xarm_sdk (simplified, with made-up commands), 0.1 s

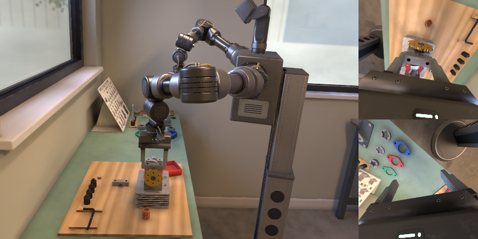R 445 -218 1146, 0 0 -100, -92 39 0, 110. L 372 452 1035, 0 0 -100, 96 27 0, 65. Base. Camera 88 1431 1533, 19 -93 -30, -97 -22 6
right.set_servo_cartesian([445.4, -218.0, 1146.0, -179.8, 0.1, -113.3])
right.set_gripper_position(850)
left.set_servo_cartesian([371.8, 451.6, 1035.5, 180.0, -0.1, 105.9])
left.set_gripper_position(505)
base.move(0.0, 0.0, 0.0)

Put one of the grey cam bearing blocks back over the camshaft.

right.set_servo_cartesian([446.0, -218.5, 1145.6, -179.9, 0.1, -113.3])
left.set_servo_cartesian([372.2, 450.7, 1029.3, 179.9, 0.0, 105.8])
left.set_gripper_position(412)
